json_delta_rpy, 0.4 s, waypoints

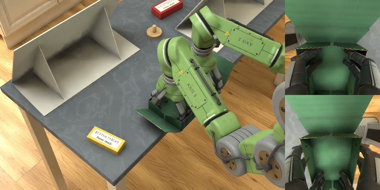R 463 -68 34, 1 0 -100, -100 1 -1, 126, tips 19 -74 144, 18 69 146, -18 69 147, -18 -75 144. L 469 60 17, 1 0 -100, 100 -1 1, 57, tips 18 37 147, 18 -36 146, -18 -36 147, -18 38 147. Base. Camera 32 656 1008, 43 -46 -78, -75 -66 -3

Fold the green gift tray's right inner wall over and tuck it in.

{"right": {"position": {"x": 1.6, "y": -0.8, "z": -3.4}, "rotation": {"roll": -0.2, "pitch": 0.3, "yaw": 0.0}, "grip": 0.96, "thumb": {"thumb_x": 0.0, "thumb_y": 1.2, "thumb_z": 2.2}, "index": {"index_x": 0.0, "index_y": -2.0, "index_z": 2.1}, "middle": {"middle_x": 0.0, "middle_y": -2.6, "middle_z": 2.1}, "ring": {"ring_x": 0.0, "ring_y": -1.6, "ring_z": 0.1}}, "left": {"position": {"x": -0.9, "y": 0.5, "z": -5.6}, "rotation": {"roll": 0.2, "pitch": 0.6, "yaw": 1.5}, "grip": 0.39, "thumb": {"thumb_x": 0.0, "thumb_y": -4.0, "thumb_z": 0.0}, "index": {"index_x": 0.0, "index_y": 5.9, "index_z": -0.1}, "middle": {"middle_x": 0.0, "middle_y": 1.9, "middle_z": -0.1}, "ring": {"ring_x": 0.0, "ring_y": -4.1, "ring_z": -0.6}}, "base": {"forward": 0.0, "left": -0.2, "turn_left": 0.0}}
